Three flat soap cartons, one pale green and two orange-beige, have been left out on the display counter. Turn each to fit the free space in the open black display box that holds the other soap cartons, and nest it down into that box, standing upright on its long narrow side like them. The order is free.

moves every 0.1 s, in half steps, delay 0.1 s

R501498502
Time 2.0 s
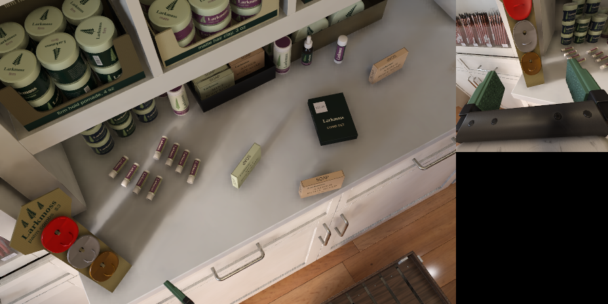C563 R443733287427507568568497573094e502737250

R508500514496504501500
R517504535490510500497
R530510565482522499500
R545516597472534497497
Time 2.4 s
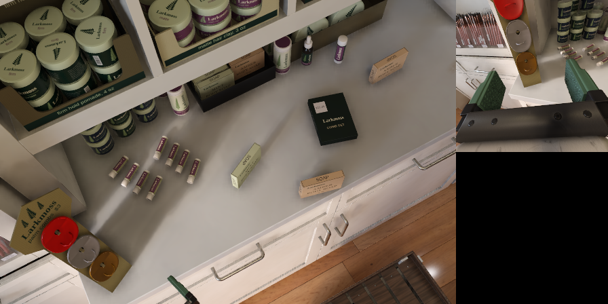C563 R445734292430511571571500570091e502737252

R554520615468542497500
R559522621465544497500
R561524620465546497500
R561524620465546497495
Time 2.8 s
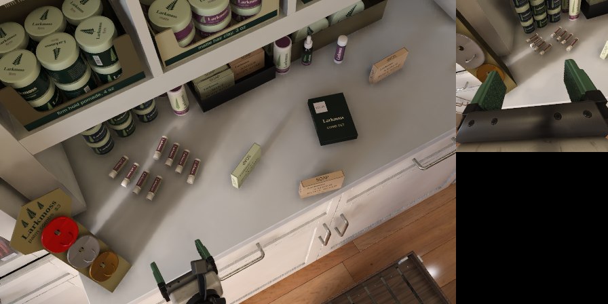C563 R456739315454530583589512545088e501733265

R559524619465548497500
R561524617465548497500
R560522616466548496500
R560522616466550496496
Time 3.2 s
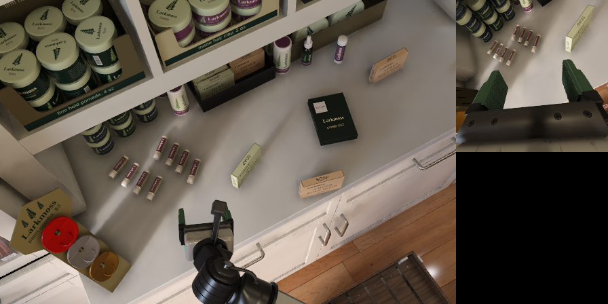C563 R468744339483552584598517509083e498728286

R559522614466550496500
R560522613466550496497
R560522613468550495500
R558522610469550493500
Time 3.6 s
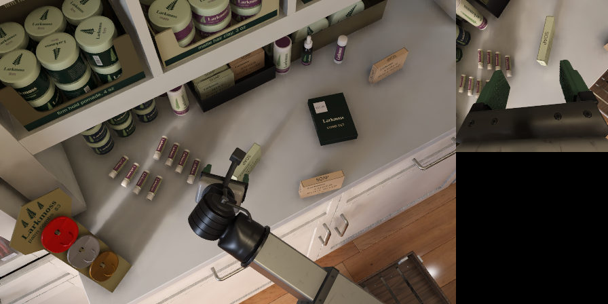C563 R481749363512571569595512471076e495723312

R549518592472542494500
R534512567479532496500
R521504540488518497500
hold
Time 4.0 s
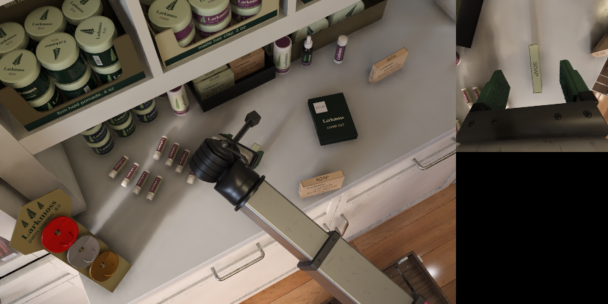C563 R489753380532581550583501445076e493721339

R502498503
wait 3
R501498502
hold
hold
R500498500502500499500
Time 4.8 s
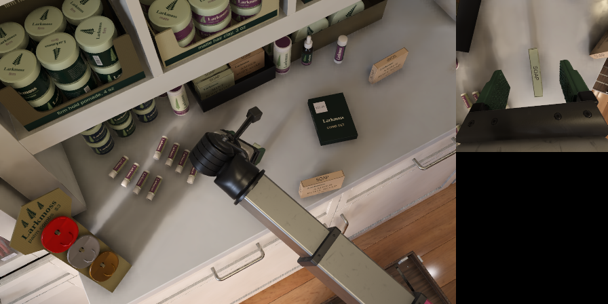C563 R490753381533581549583500444076e493721342

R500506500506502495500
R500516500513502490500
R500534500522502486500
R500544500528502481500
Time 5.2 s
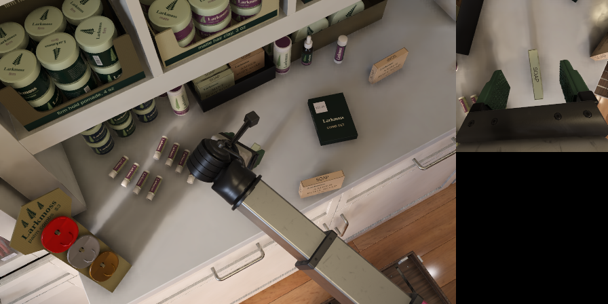C563 R490755381537576553582500443076e491724340

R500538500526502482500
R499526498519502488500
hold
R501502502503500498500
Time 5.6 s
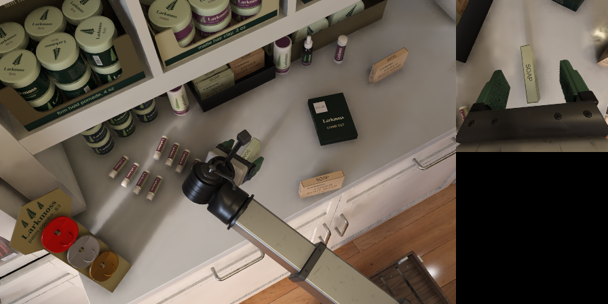C563 R490763380546562564581500442076e487737335

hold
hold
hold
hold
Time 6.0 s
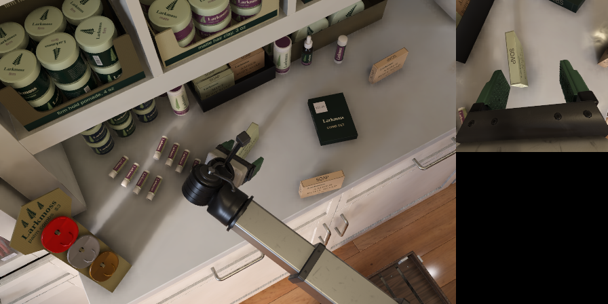C563 R490763380546561565582500442076e487739334

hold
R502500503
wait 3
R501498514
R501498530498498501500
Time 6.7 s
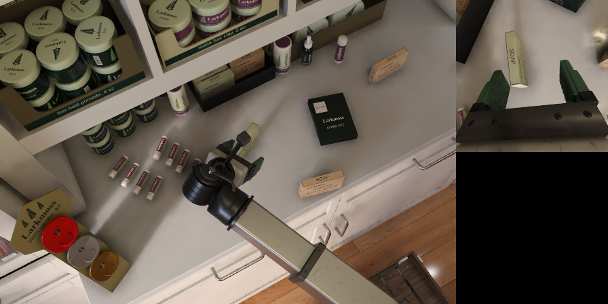C563 R490763381546561565582500442076e487739335

R499498554498496501500
R498498565498496501500
R497498558500496500500
R499498541
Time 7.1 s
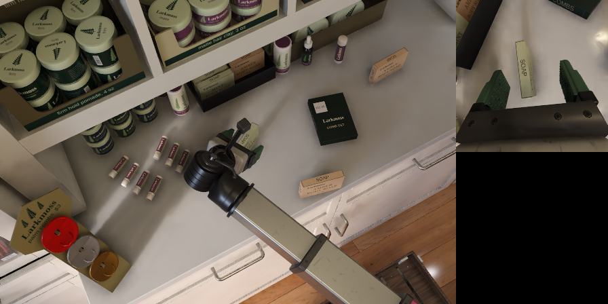C563 R489763390544562565583500444076e487738343

R502498522500498500500
hold
hold
R500498500
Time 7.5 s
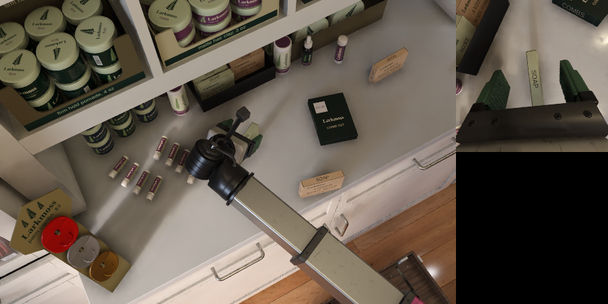C563 R489763396543562566584500445076e487738348

hold
hold
hold
R500498500
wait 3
R507506509500500500479
R512516519500500500468
R517522525
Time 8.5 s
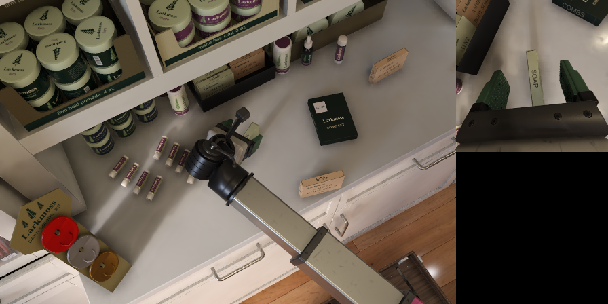C563 R489764396543562566584500445076e487739348

R518524526
R514518522
R507508512500500500471
hold
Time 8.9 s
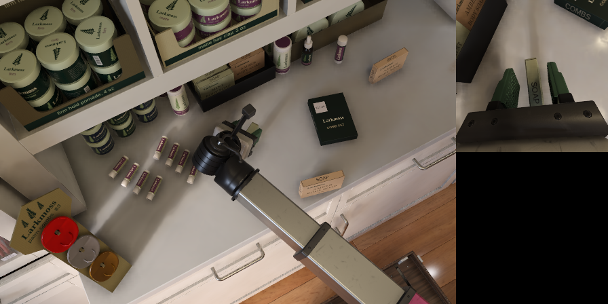C563 R493769401543562566584500445044e490743353

R501500502
hold
R501496502500500500496
R502484503
R502468506500502500500
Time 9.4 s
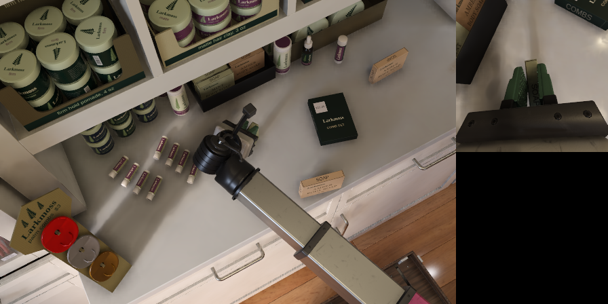C563 R493769401543562566584500445019e490743353

R499442516500508500500
R498426530500516500500
R495434559500530500500
R495456588500542500500
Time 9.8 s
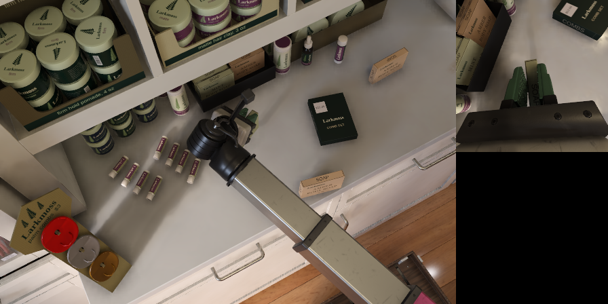C563 R492757406548562562579500438019e488734357

R493476605500548500500
R493486602500548500500
R494492581500538500500
R495494552500524500500
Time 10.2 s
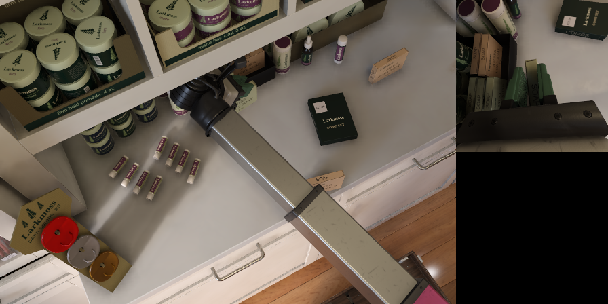C563 R491752426566562542554500416019e477727385

R498494524500512500500
R501496507
hold
hold
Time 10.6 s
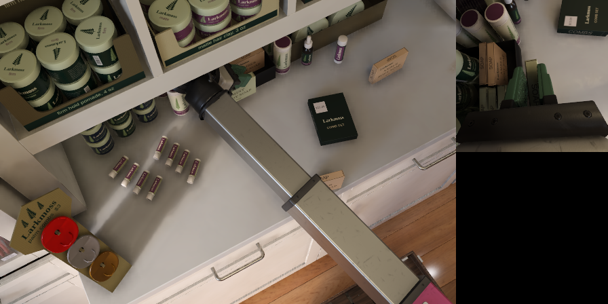C563 R490752431570562537547500412019e473727395

R484500499
R468502502
R455502514500502500500
R455502527
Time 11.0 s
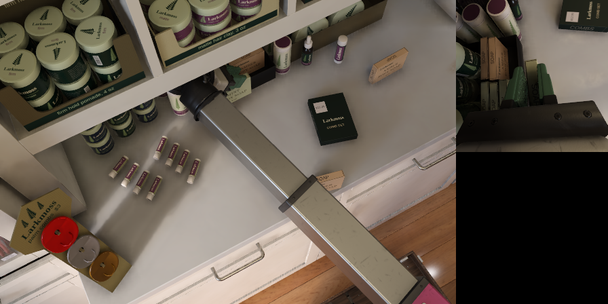C563 R486752431569562537547500412019e470727395

R461500541
R472500545
R482500539
R490500526
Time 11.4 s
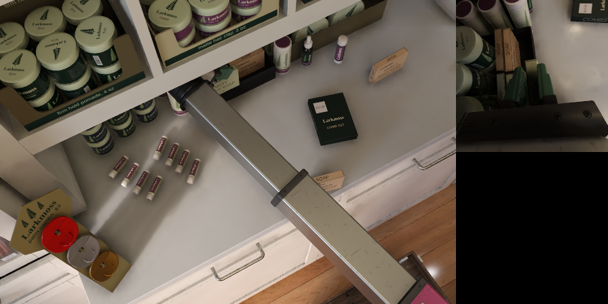C563 R478753439570562536546500411019e462727403

R494500515
R498504507
R500510503
R501516502
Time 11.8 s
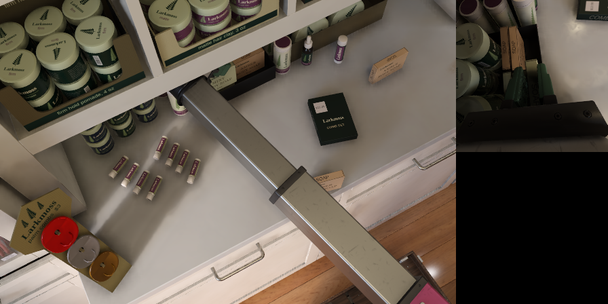C563 R477754442570562536546500411019e460728406

R502526499
R502532499
R502532499
R502528499
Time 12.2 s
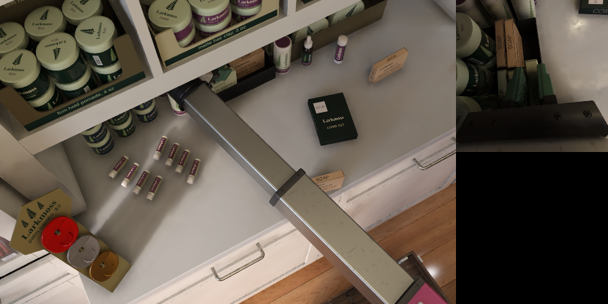C563 R477760442570562536546500411019e460733406

R502522499
R503516500
R503508500
hold
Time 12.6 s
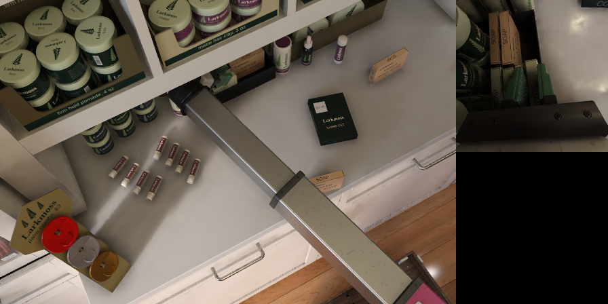C563 R477765441570562537546500411019e460738406

hold
hold
R500498500500500500511
hold
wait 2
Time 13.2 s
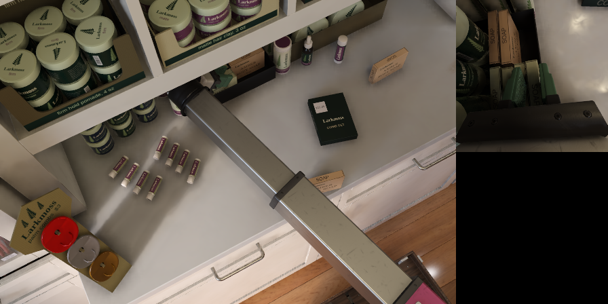C563 R477765441570562537546500411030e460739406

R501498502
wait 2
R503486500
R505474494
R520464467
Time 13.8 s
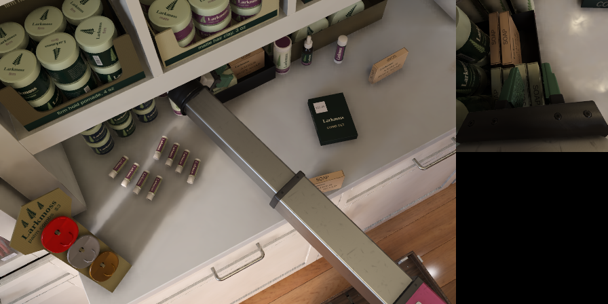C563 R477763441570562537546500411030e460738406

R539462439500500500504
R567468433
R592478449501500502509
R611486480500498503500
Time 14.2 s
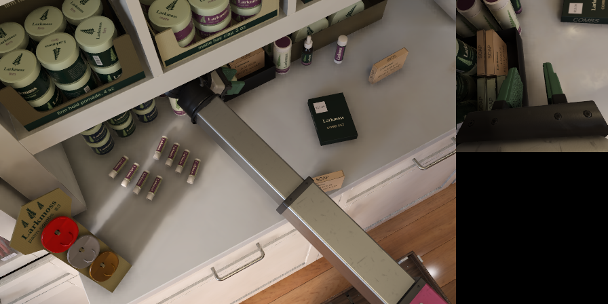C563 R487757430570562537546500411039e468732396

R619492509498498501506
R619494526498498501500
R619492532498498501506
R619492532500498503500
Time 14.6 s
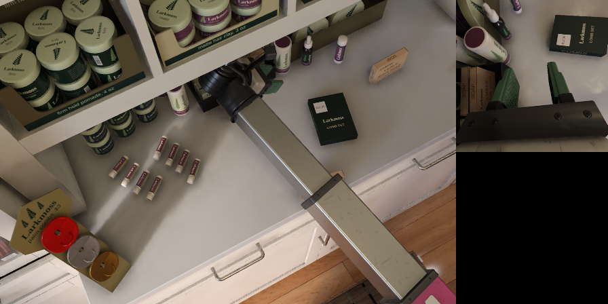C563 R512755432568563537548500412051e491730394

R619494532500498503506
R619494532498496501500
R619494532498496501506
R619494532
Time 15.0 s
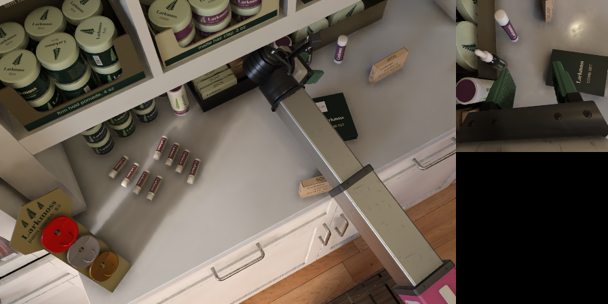C563 R537754438566565538550500413063e515728399

R619494532500498503505
R617494533
R617494533498498501506
R616498531500498500500
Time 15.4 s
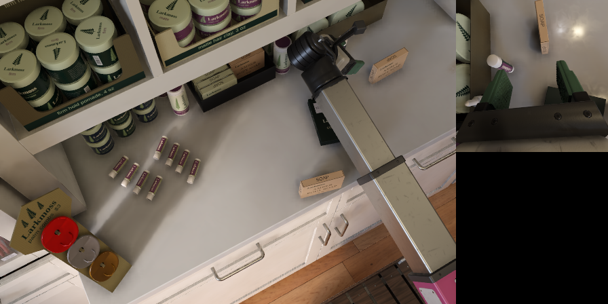C563 R562753445564566539551501414074e539727404

R609504529500496500500
R589526527502498496500
R566544522504498492500
R538544516505500494500
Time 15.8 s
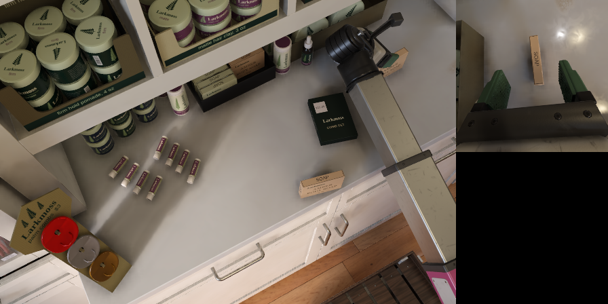C563 R583757451565565540553500415074e559729409

R517534509504500495500
R505518504502500496500
hold
hold
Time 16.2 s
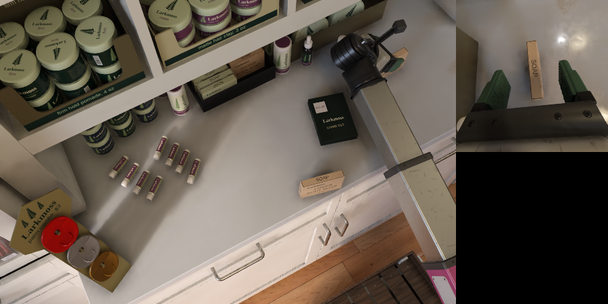C563 R587763453567562542553500415074e563738410

R498498501
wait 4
R498500501
hold
hold
hold
R511506504500502500482
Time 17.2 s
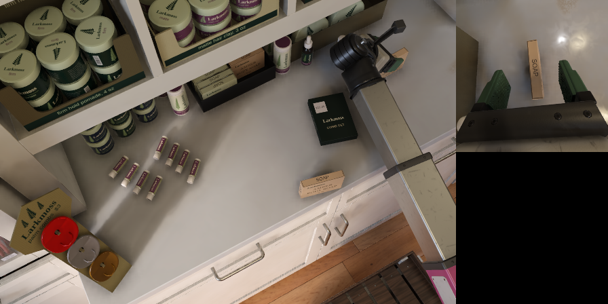C563 R586763453567562542553500415074e562738410

R523516510500504500470
R529522515500504500500
R529522515
R521516511
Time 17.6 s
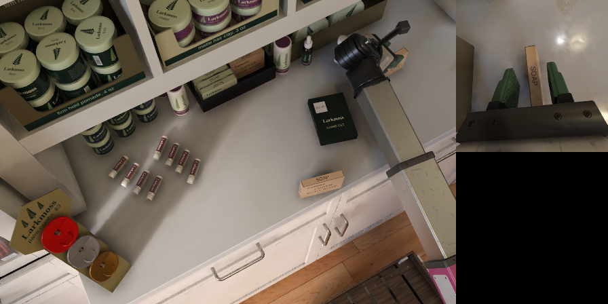C563 R591767455568562540551500414044e565741412

R511508507500500500471
R504502505
R501500502
hold
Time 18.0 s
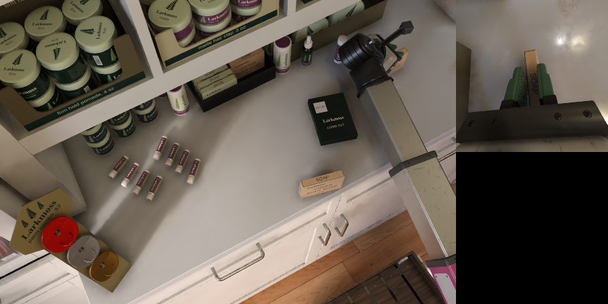C563 R593769456568562540551500414018e568743414

R500496500
R494484499
R488468497
R471444492500502500500
R453428488
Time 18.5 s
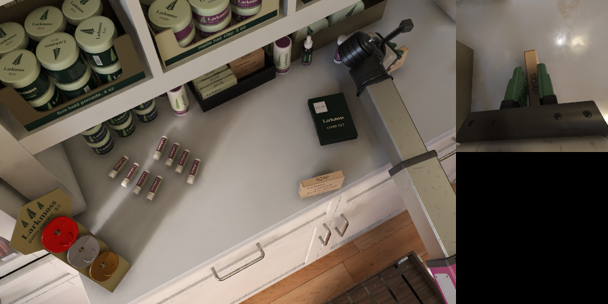C563 R592766456568562540551500414019e567740413

R425438482
R404460478
R388482473502502499500
R385492473
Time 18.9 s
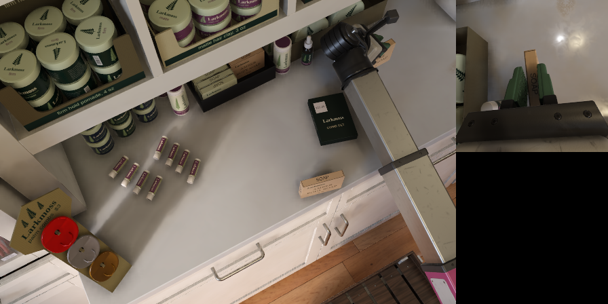C563 R578754452568562540550500413019e554730411

R384496471500502500500
R382496473
R382496473500502500500
R382496473
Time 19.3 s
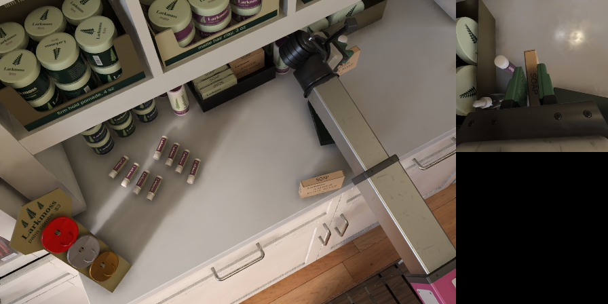C563 R553753447569561539549500413019e531729406

R384496471498502501500
R382496473498502501500
R384498474
R385498473500502500500
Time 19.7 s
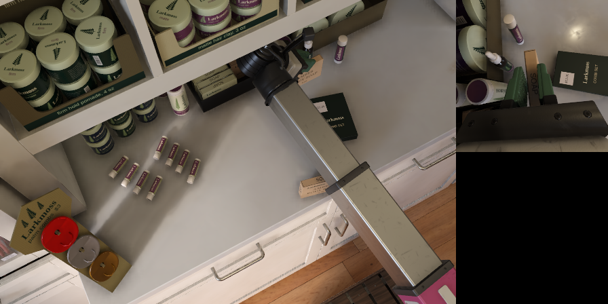C563 R528752440569561538548500412019e508728402

R385496473
R391494474500502500500
R416496480
R445496487
